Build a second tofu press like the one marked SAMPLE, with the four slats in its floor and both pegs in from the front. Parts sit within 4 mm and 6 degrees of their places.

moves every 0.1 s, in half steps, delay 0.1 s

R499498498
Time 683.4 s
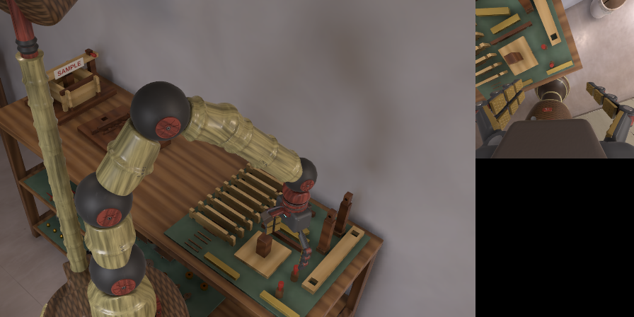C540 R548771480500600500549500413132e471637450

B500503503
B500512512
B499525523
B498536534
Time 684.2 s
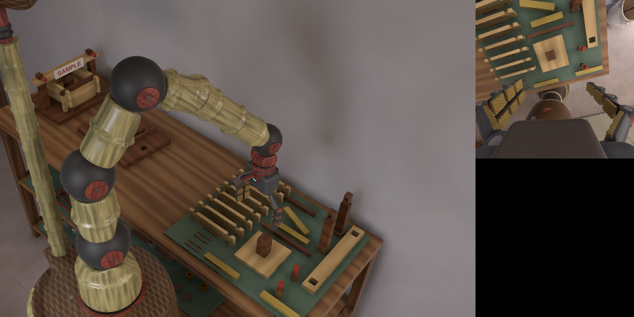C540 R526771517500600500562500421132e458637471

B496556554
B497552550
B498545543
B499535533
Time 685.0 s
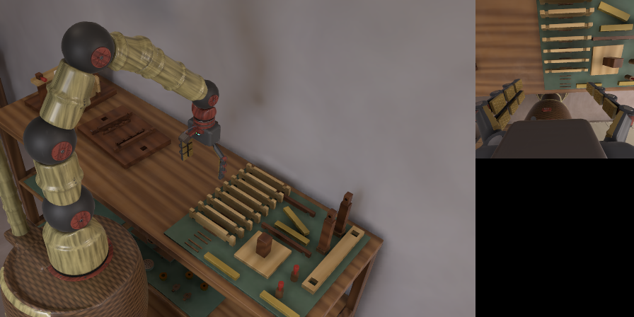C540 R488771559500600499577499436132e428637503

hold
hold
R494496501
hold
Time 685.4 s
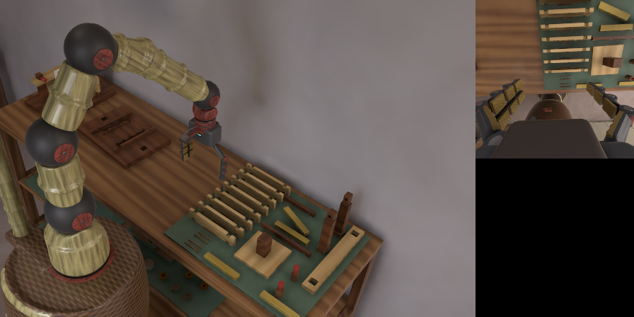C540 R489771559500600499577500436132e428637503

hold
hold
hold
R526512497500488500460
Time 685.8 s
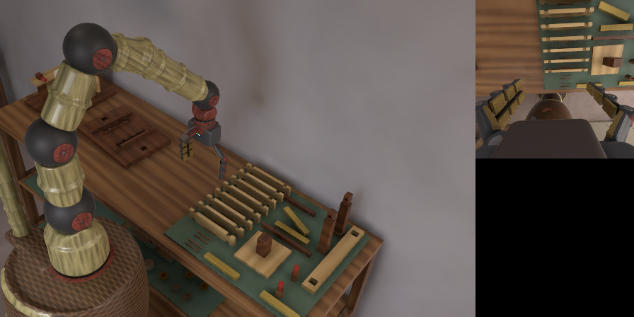C540 R488771559500600499577500436132e428637503

R552526497500476500460
R570538499500470500460
R579540500502466500500
R580542498502464498500
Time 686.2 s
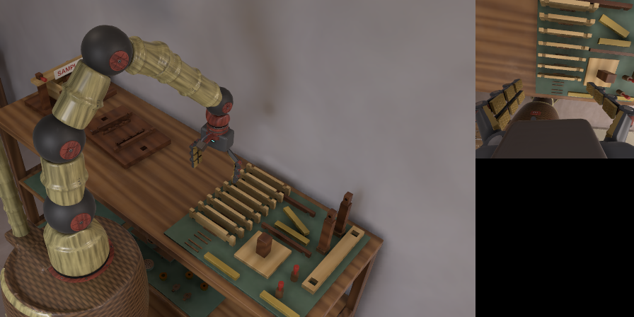C540 R500777559499600499587500451132e436640508

R578540496501464496500
R578540496499464496460
R578540496500464498460
R578542498502464498460
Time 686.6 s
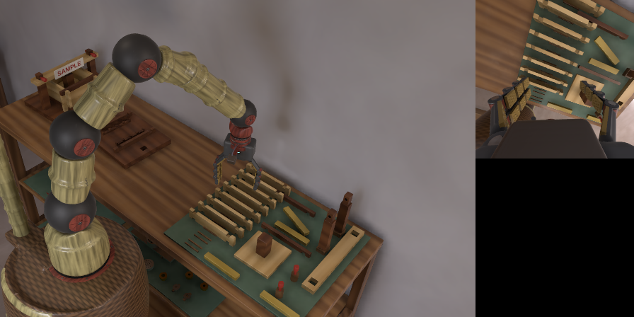C540 R517787559499600499597501476106e451648514

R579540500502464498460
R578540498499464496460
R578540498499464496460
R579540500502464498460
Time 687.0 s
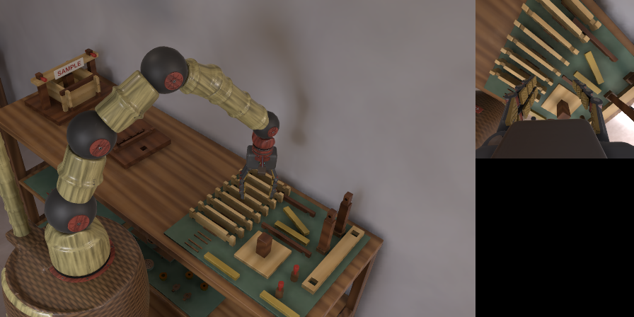C540 R534796559499600499600501503077e465657518

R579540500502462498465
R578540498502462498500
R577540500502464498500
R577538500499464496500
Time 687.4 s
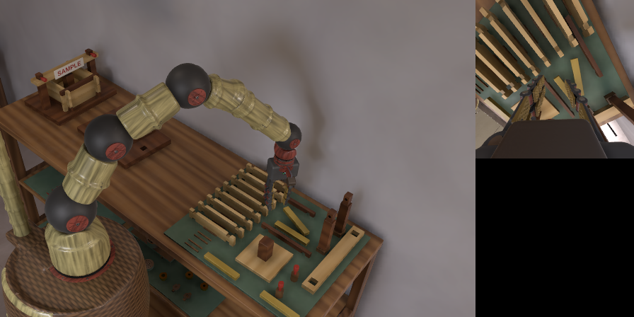C540 R552806559498600500595501530042e478669521

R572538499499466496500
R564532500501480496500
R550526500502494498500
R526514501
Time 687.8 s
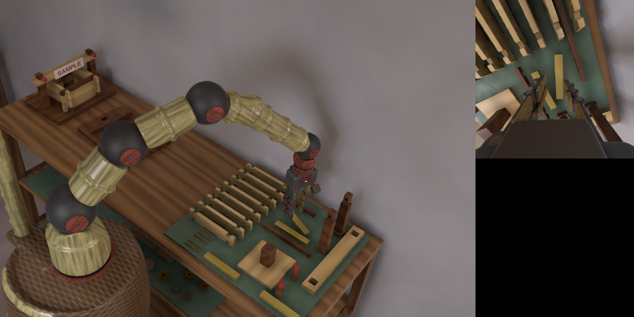C540 R567814559499600500588501548038e489682522

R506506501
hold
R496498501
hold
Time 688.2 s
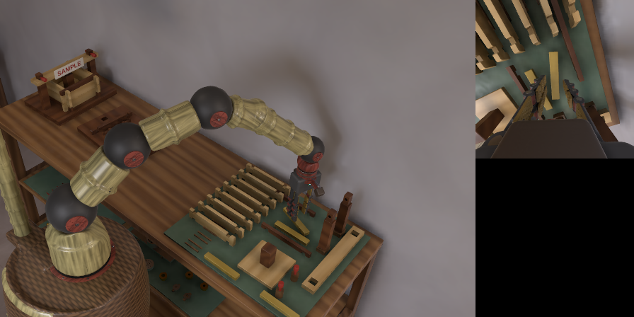C540 R570816559499600500588500548038e492686522

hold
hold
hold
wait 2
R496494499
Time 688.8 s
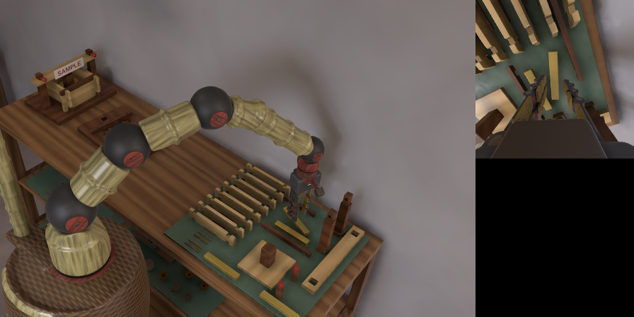C540 R570817559500600500588500548038e492686522

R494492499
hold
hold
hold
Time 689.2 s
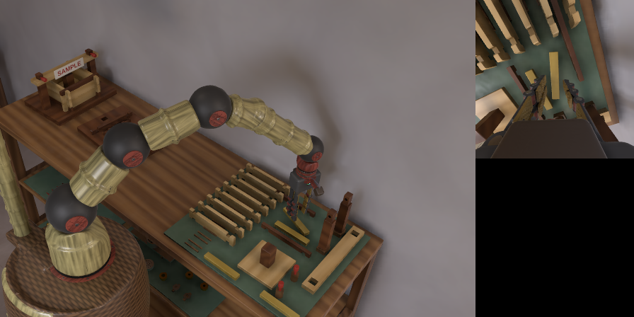C540 R569816559500600500588500548038e492685522

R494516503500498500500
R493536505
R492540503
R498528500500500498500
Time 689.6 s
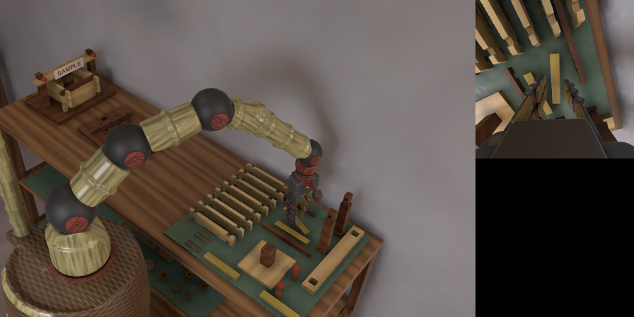C540 R568822560499600500587501549038e493688523

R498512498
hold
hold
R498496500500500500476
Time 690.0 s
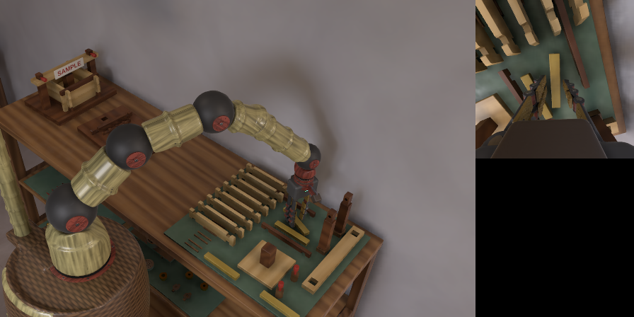C540 R569825560500600500587500549038e493690524

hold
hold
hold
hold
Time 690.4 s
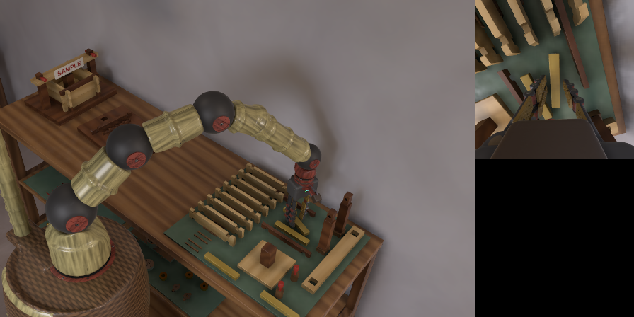C540 R569825560500600500587500549035e494690524

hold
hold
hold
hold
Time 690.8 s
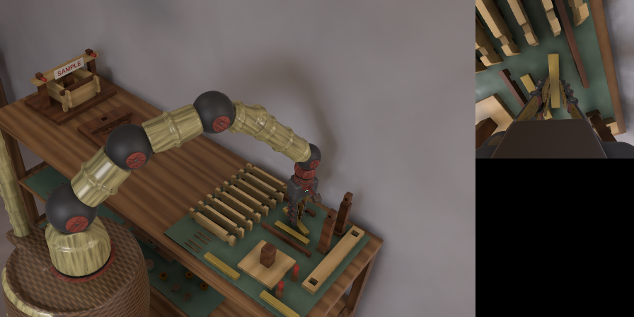C540 R569825560500600500587500549021e494690524

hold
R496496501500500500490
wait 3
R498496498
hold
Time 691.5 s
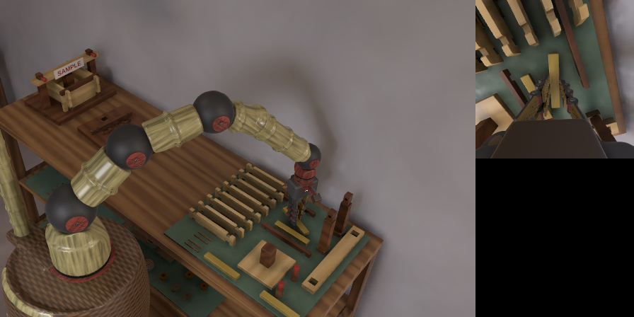C540 R569825560500600500587500549021e494690524

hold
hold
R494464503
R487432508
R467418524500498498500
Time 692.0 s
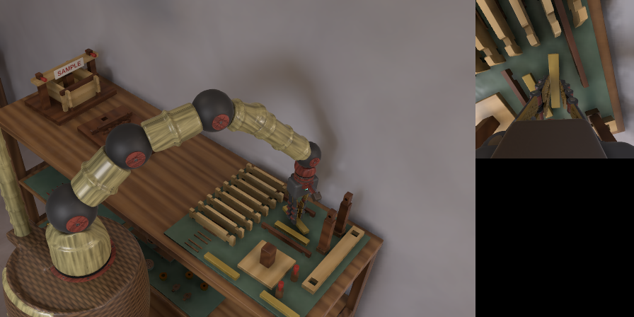C540 R568821560500600500587500549021e493689524

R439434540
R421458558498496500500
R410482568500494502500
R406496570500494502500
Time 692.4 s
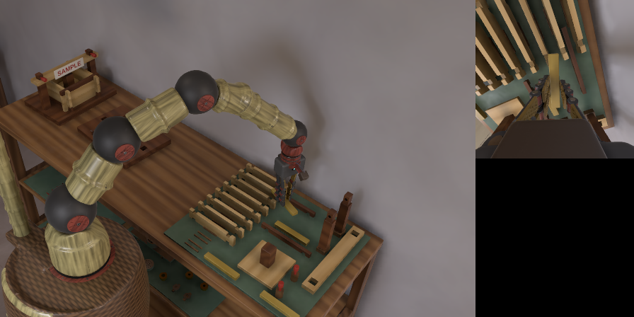C540 R555809570501600499586499551021e483677526

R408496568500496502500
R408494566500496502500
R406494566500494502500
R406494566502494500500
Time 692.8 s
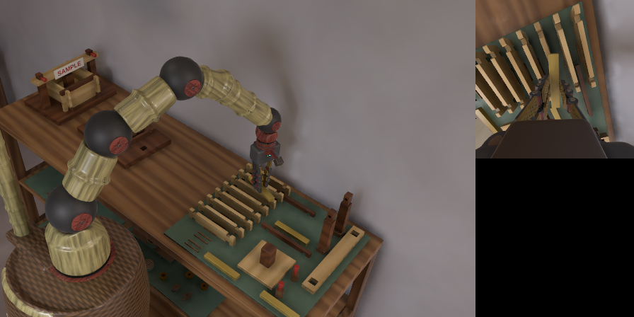C540 R535809585500600499584500554021e473673534

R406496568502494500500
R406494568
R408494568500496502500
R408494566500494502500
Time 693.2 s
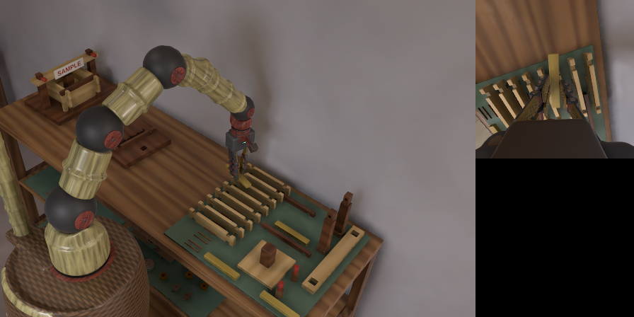C540 R515809600501600499582499557021e462670541

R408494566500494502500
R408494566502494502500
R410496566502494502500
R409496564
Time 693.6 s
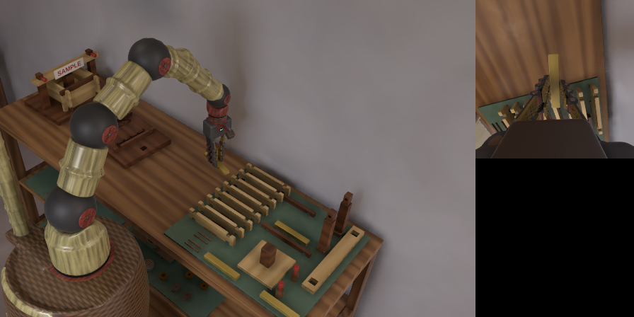C540 R495808615501600499580500560021e452669548

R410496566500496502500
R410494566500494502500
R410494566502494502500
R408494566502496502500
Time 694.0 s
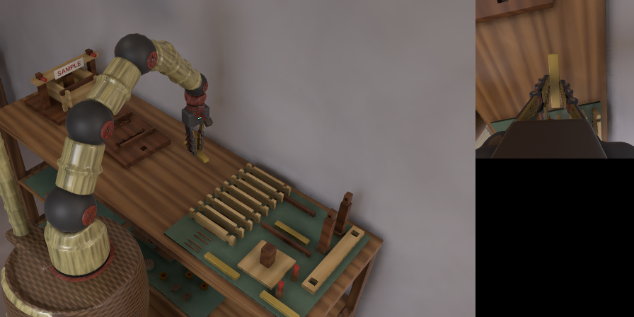C540 R476808630501600499577500563021e442670556

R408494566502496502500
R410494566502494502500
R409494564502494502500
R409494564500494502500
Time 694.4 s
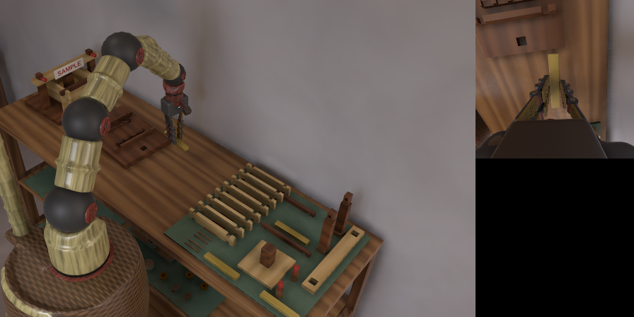C540 R456808645500600500575500566021e432674563

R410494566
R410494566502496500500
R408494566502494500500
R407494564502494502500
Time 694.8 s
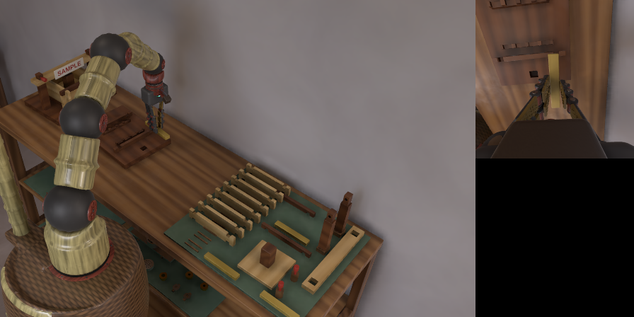C540 R436807660501600499573500569021e422679571

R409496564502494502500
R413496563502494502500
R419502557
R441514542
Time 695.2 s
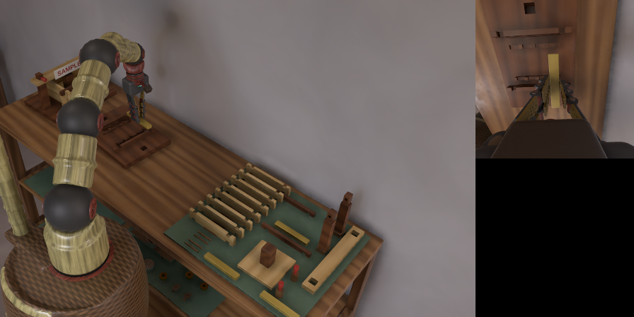C540 R417807674500600499570500572021e413688579

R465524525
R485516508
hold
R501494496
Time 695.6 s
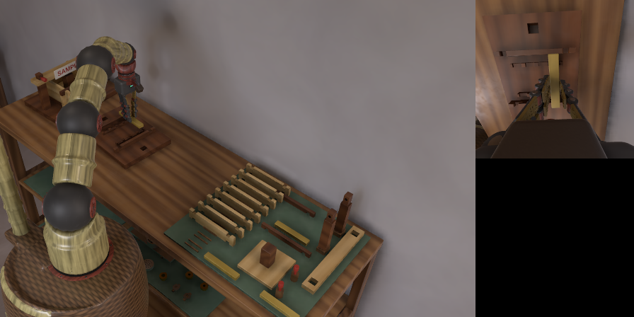C540 R409812679500600500570500572021e408696584

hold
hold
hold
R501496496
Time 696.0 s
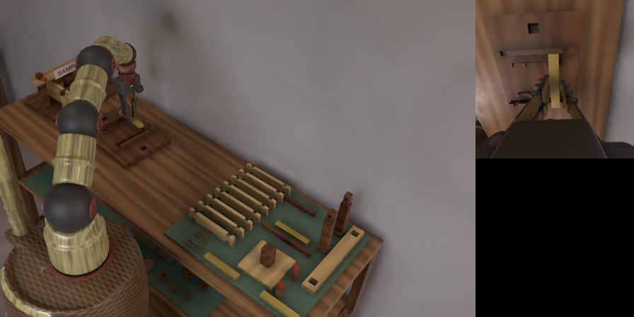C540 R410811679500600500570500572021e408696584

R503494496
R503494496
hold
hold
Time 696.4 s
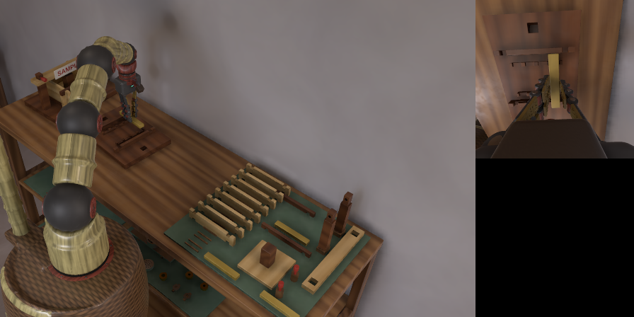C540 R410811679500600500570500572021e408696583

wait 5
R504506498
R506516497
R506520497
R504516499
